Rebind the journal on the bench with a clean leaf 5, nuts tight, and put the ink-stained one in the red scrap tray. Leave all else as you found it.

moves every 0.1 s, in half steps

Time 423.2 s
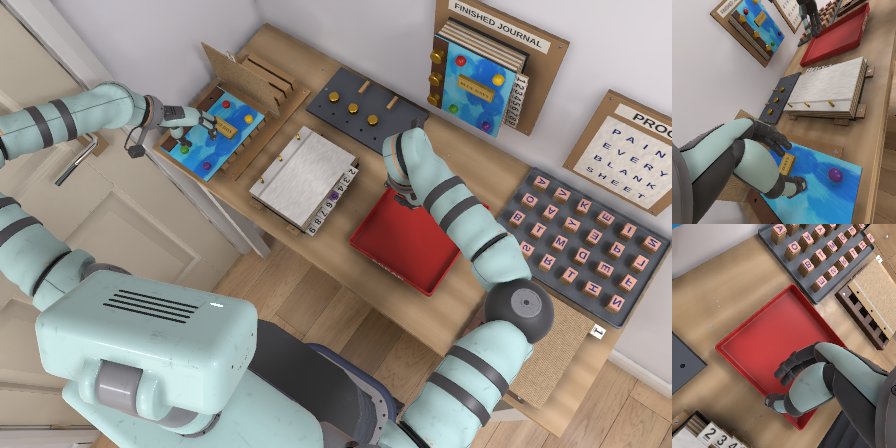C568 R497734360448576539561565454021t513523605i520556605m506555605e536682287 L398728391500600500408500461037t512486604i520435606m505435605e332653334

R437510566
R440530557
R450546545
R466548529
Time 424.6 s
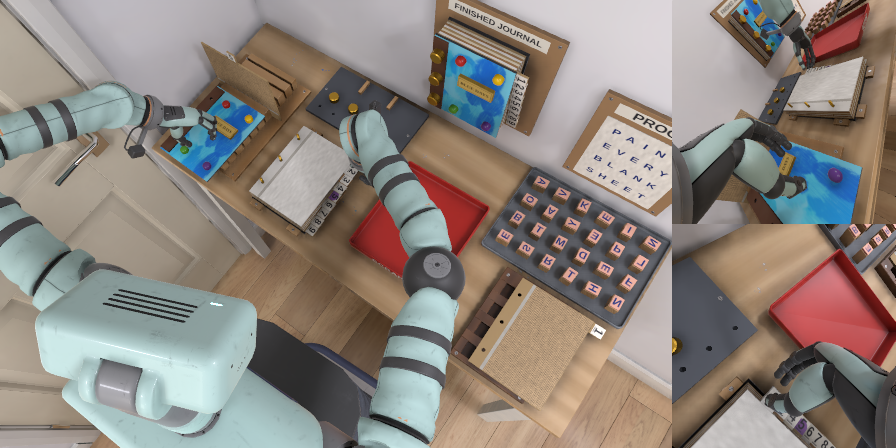C568 R481746376449577539561564454021t513523605i520556605m506555605e511689300 L398728391500600500408500461037t512486604i520435606m505435605e332653334

hold
R486502506503500503500
R474502515506500508500
R480488510514500517500
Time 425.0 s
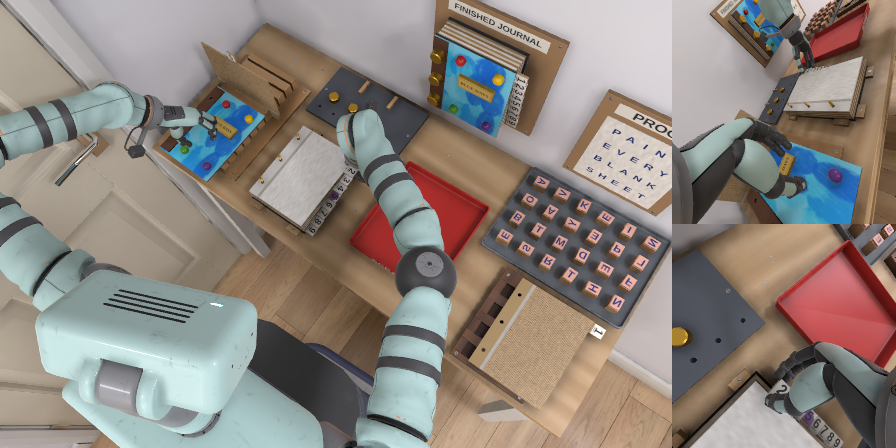C568 R477746379445573541558568456021t513523605i520556605m506556605e508690301 L398728391500600500408500461037t512486604i520435606m505435605e332653334

R489472501519500525500
R487470496523502528500
R478476495523502528500
R472482489522500530500
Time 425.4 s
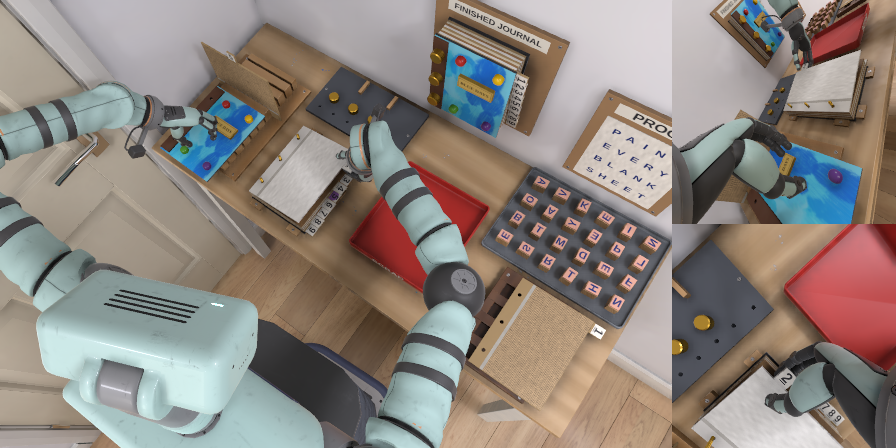C568 R473741379433553552542585468021t513523605i520556605m506556605e518695296 L398728391500600500408500461037t512486604i520435606m505435605e332653334

R471486480522498530500
R470492470523498528500e530566459
R468496461521500527500
R469498452519500525500
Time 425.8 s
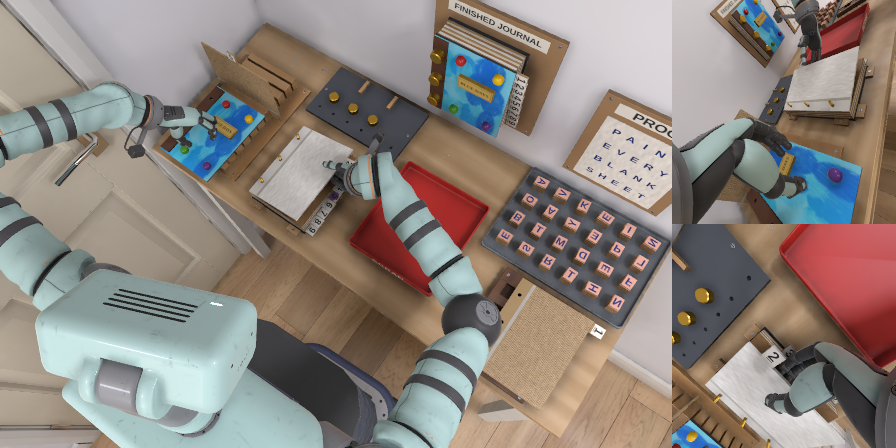C568 R465739372424529558523596483021t513523605i520556605m506556605e526708287 L398728391500600500408500461037t512486604i520435606m505435605e332653334

R471498451516500522500t500504500i500499501m500497500
R483502467508500513500t500506500i500496501m500495500
R495506488
R501508498t500506500i500493500m500494500
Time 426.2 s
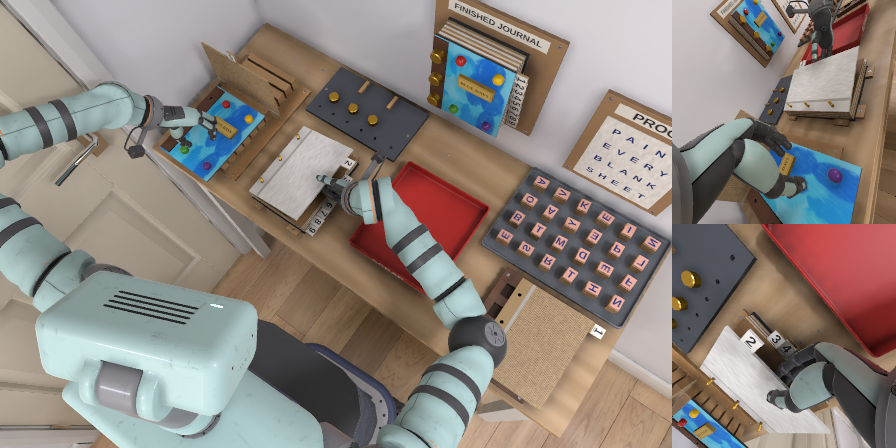C568 R462740367422519560515598488012t513528605i520553606m506552605e528716280 L398728391500600500408500461037t512486604i520435606m505435605e332653334

R501506498t500505500i500493500m500494500
R501502496t500506500i500493500m500494500
R501498496503500503500t500506499i500493499m500494499
R499500497510500514500t500503499i500496499m499499499
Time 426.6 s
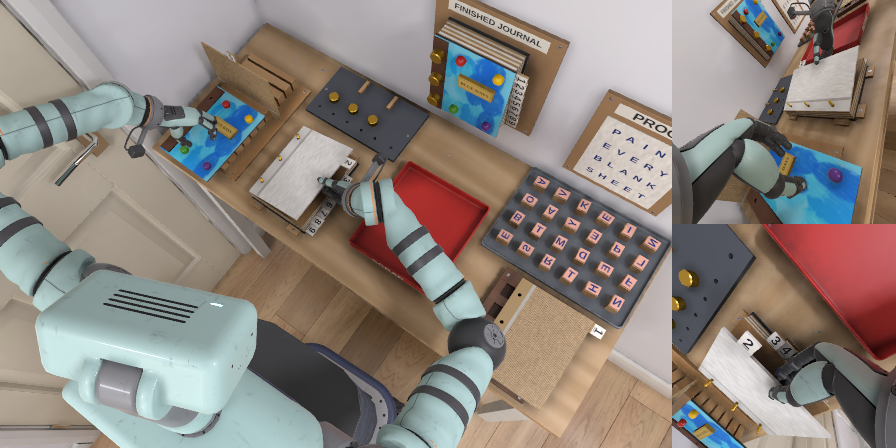C568 R462741367422516560513599490001t513532605i520546606m506546606e528717279 L398728391500600500408500461037t512486604i520435606m505435605e332653334

R499502497518500522500t502518492i498491495m499492495
R501500498519500525500t505533481i496484492m498485491
R501498496518500522500t507541471i494479488m498480487
R502496494514500517500
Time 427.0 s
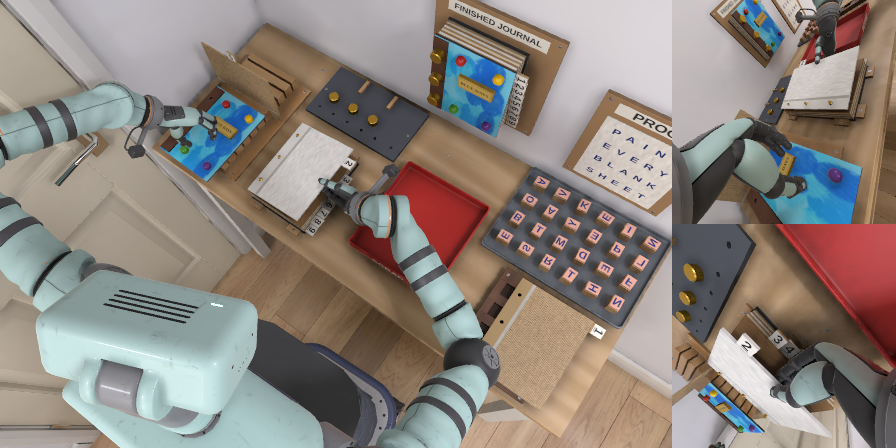C568 R463741367421495561496600503000t512535604i519545605m505545604e527726272 L398728391500600500408500461037t512486604i520435606m505435605e332653334

R502494494511500512500t507539472i496479488
R504492495509500511500
R504492495506500508500
R504490495
